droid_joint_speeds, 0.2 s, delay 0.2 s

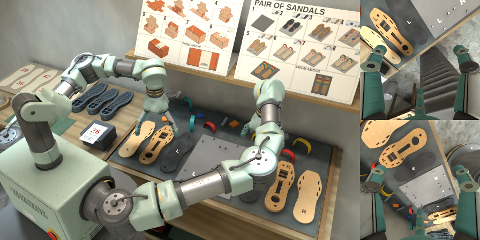R joints 104 46 -94 70 -126 123 33, 575 -377 242, 0 -1 -100, -62 79 -1, 142, tips 0 -82 147, 71 41 147, -71 41 147. L joints 102 10 -83 94 -119 122 -47, 452 -20 262, 0 0 -100, 0 -100 0, 142, tips 0 82 147, 71 -41 147, -71 -41 147. Torso joints 348. Base. Camera -251 -614 1076, 62 43 -65, 56 -83 -2

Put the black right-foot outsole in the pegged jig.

[-0.05, 0.02, 0.01, 0.03, 0.01, -0.05, 0.04, 0.00, 0.000, 0.000, 0.000, 0.000, 0.000, 0.000, 0.000, 0.000, 0.000, -0.04, 0.01, -0.02, 0.04, -0.01, -0.04, 0.05, 0.00, 0.000, 0.000, 0.000, 0.000, 0.000, 0.000, 0.000, 0.000, 0.000, -0.094, 0.000, 0.000, 0.00]
